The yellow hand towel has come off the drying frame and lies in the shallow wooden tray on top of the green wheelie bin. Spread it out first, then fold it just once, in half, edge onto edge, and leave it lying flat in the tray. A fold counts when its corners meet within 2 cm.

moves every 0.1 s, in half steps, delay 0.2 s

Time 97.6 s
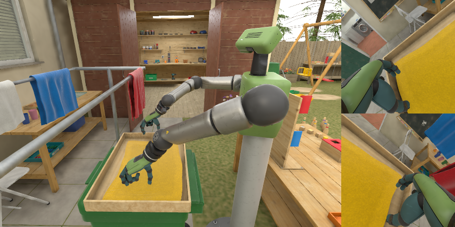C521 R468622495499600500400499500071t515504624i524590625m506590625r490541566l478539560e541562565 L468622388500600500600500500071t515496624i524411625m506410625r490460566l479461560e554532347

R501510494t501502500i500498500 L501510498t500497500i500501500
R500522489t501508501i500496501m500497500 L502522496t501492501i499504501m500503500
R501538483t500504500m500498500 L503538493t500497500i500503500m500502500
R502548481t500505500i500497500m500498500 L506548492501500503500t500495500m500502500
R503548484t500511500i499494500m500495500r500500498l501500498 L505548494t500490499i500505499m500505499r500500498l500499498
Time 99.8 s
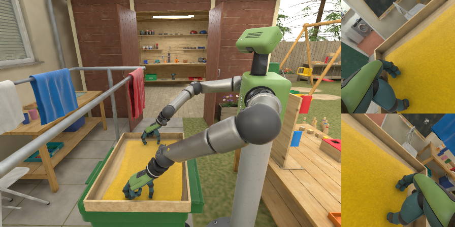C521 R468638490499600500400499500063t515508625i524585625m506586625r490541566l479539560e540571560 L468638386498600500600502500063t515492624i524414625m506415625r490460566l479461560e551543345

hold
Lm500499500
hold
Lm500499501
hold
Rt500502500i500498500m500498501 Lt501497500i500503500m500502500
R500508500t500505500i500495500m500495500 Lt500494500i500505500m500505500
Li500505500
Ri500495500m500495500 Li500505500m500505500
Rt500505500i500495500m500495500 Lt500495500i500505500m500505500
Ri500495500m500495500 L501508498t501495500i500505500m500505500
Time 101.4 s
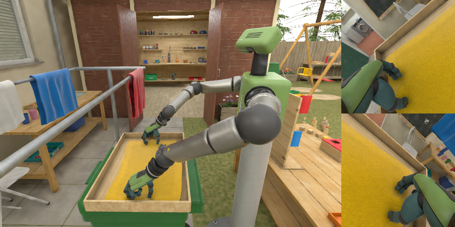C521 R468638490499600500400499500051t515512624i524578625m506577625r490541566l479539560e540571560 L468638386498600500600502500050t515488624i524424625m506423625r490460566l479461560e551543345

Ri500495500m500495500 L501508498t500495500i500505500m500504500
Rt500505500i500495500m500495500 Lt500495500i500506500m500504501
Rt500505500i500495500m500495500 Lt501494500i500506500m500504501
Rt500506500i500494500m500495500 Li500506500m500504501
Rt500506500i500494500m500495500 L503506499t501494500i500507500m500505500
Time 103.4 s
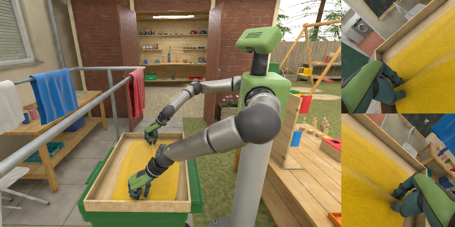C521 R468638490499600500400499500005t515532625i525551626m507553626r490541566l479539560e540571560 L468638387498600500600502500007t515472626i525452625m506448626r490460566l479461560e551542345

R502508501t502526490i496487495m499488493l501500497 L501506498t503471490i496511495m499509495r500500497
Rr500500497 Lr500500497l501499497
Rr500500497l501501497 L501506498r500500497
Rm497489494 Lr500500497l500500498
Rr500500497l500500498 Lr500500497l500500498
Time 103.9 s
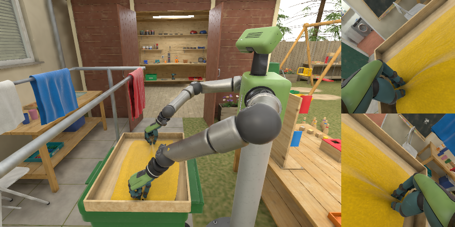C521 R468638490499600500400499500002t516533625i525550626m508551625r490541563l479539557e540571560 L469638387499600500600501500003t515469625i525452625m507450625r490460563l479461557e551543345

Rl500500498 Ll500500498
Rr500501497l500500498 Lr500499497l500499498
R502504501l500501498 L501502498l500499498
R505496502m500489494r500501497l500501498 L503494497
R510482502 L508480497r499499498l500499498
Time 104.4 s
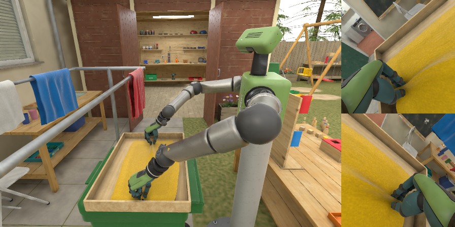C521 R468638490499600500400499500002t515533625i525550626m505551625r490541559l479540553e540571560 L469638387499600500600501500003t515469625i525452625m507450625r491460559l479460553e551543345

R514462502r500501498l500501499 L512460499501500498500
R521444503 L517446501r499499499e529470493
R529432504501500498500r499501499 L525434503r500498499e531446499
R535424505r499501499 L534424502
R541420507e510450526 L540418503
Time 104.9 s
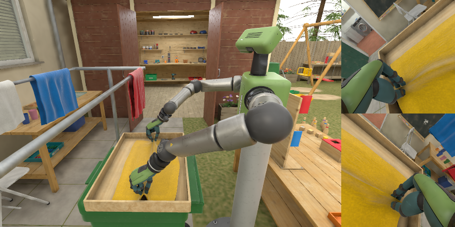C521 R471631490499600500400499500002t516533625i525550626m509550625r490542556l478541551e541567563 L471631386500600500600500500002t515468625i525452625m507450625r490458556l478459551e557540343

R545416507e513446530 L547414504
R550414507e514450528 L550414505
R552424506e514456526 L552424506
R551440508 L552440506499500497500
R541462506499500497500 L540462505
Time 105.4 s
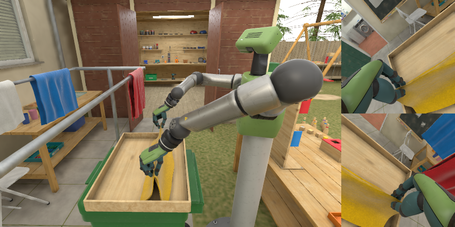C521 R483609492500600500400500500002t516533625i525550626m509550625r490543556l478542551e544554571 L483609387499600500600501500002t515468625i525452625m507450625r490457556l478459551e569516348

R518492504500500496500 L517492506500500496500
R488520501501500492500 L488520503501500494500
R456542500500500489500 L456542500500500491500
R436552500500500491500 L435552499500502489500
R429558501500500491500 L428558500500502489500m498510495e415552499
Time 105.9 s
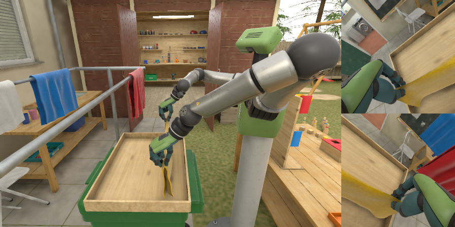C521 R490602493503600501400503500002t516533625i525550626m509550625r490543556l478542551e546550574 L490602389502600500600498500002t515468625i525452625m507450625r490457556l478459551e575507352

R428560500500500489500 L428558500500500489500e413548509
R428560500499500488500 L428558500500500489500e414542520
R428560500499500488500 L428560500500500489500
R429560501500500489500 L428560500499500488500
R430560499500500489500 L428558498499500488500
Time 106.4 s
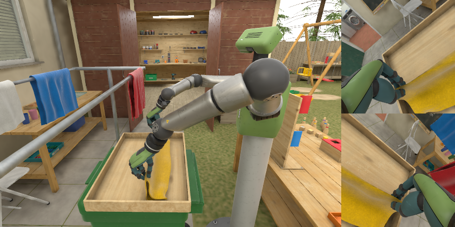C521 R472617493514599500401514500002t516533625i525550626m508550625r490543556l478542551e540559563 L472617389513599500599487499002t515469625i525452625m505450625r490457556l478459551e552520353

R430556499500500489500 L431554497500500491500e423536549
R436550500500500491500 L436550500499500493500
R445542499500500496500 L445542501498500495500
R461530500499500497500 L461530500
R476518500 L474516499500500500500
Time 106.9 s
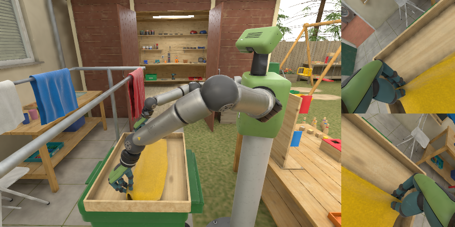C521 R454632493525597500403525500002t516533625i525550626m508550625r490543556l478542551e535569543 L454632389524597500597476499002t515469625i525453625m505451625r490457556l478459551e531531365

R487510501 L487508501
hold
L498500499
hold
hold
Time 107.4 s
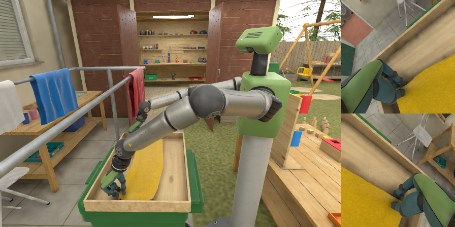C521 R448637493526596500404526500002t516533625i525550626m509551625r490543556l478542551e535572531 L448637389526597500597474499002t515469625i525453625m505450625r490457556l478459551e526536369

R504494502 L506496501
R511488500 L513490499500498500500
R522480501502500501500 L522480499
R530474501e501476551 L530474501
R535470500 L537470501
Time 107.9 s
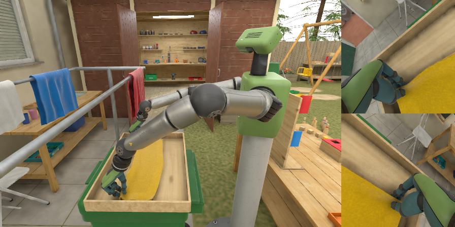C521 R449636493526597500403526500002t516533625i525550626m508551625r490543556l478542551e535572534 L449636389526597500597474500002t515469625i525453625m505450625r490457556l478459551e527535368

R535472500 L535472500
R526480501 L527478499501500498500
R515486500m497490495 L517486501
R507492499 L507494499
hold
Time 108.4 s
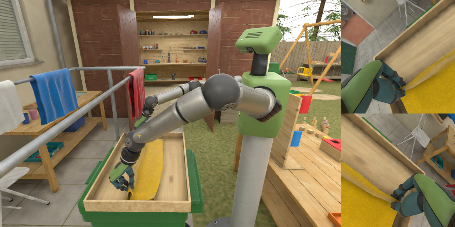C521 R457629494525597501403525500002t516533625i525550626m508550625r490543556l478542551e536566546 L457629389526597500597474500002t515469625i525453625m505451625r490457556l478459551e534528363

R500500500 L500500500
hold
hold
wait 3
R494506499 L494506499
R487514501 L485514500
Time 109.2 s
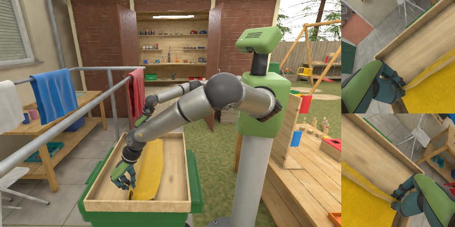C521 R458628494526597501403526500002t516533625i525550626m508550625r489543556l478542551e536566547 L458628389526597500597474500002t515469625i525453625m505451625r490457556l478459551e535528362

R476522500498500499500 L473522501
R467528500 L467528500
R466528498 L465528500
R470524498 L468524499499500502500
R478516499 L476516500
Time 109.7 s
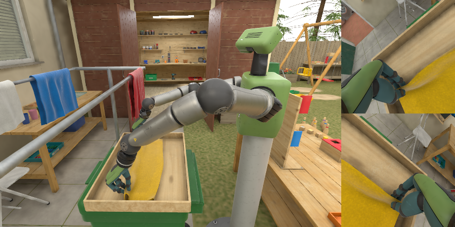C521 R452633493526596500404526500002t516533625i525550626m508550625r489543556l478542551e535569541 L452633389527596500596473500002t515469625i525453625m505451625r490457556l478459551e530532365

R487510501 L487508501
hold
hold
L500500500
hold
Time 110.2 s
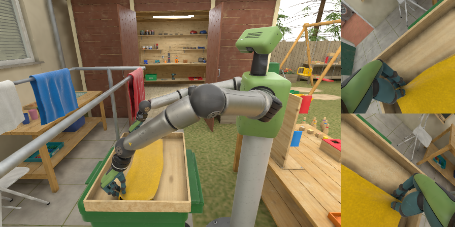C521 R448636493526596500404526500002t516533625i525550626m508551625r490543556l478542551e535572532 L448636389526597500597474500002t515469625i525453625m505450625r490457556l478459551e526536368

hold
Rt501522493i496492497m498493496r500500501 Lt502476492i497507497m500506496r500500501l500500501
Rt500508497i499505500m499505499r500499502l500500503 Lt501490497i500494501m501494499r500503503l500500503
Rt499493499i499517500m500514500r500498506l501498506 Lt500505499i500481501m501482500r500504506l501502507
Rt500488499i500517500m499519500r500498509l501498507 Lt500511499i500480501m500485500r500502509l501502505
Rt499485500i499519499m499519500 Lt500514500i498480499m500482500l500501503
Rt500491500i499510499m499510500l501499503 Lt500509500i499489499m500491500l500500502
